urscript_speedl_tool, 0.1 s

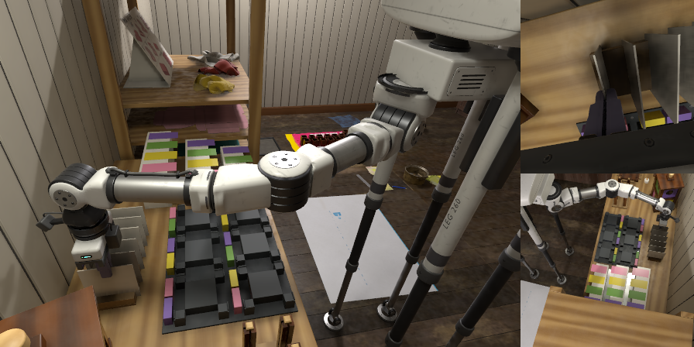R -309 551 438, -1 100 1, -20 -1 98, 2. Base. Camera 659, 2 55 83, 100 -4 0

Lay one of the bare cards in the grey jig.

speedl(in_tool([-0.004, -0.003, -0.010, 0.00, 0.00, 0.00]), a=5)
rq_move(254)
set_base([0.000, 0.000, 0.00])
